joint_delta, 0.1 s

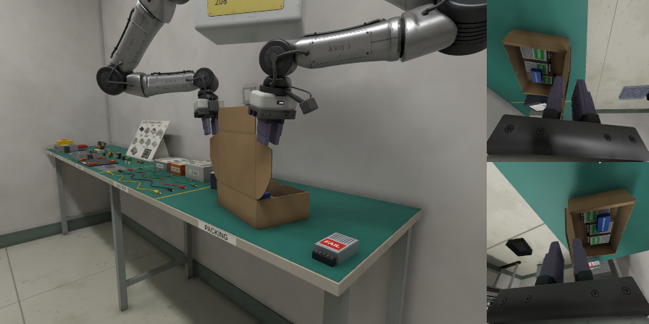R joints -9 49 -102 140 -29 -86 53, -30 -148 246, 17 15 -97, -70 71 -1, 17. L joints 45 38 -100 129 47 -75 -42, 214 92 245, -16 -15 -97, 68 -74 0, 17. Torso joints 672. Base. Camera 838 205 292, -95 -26 -16, -27 96 0

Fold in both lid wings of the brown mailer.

R501499502494503504501500 L496498499496496502500500 B500500500
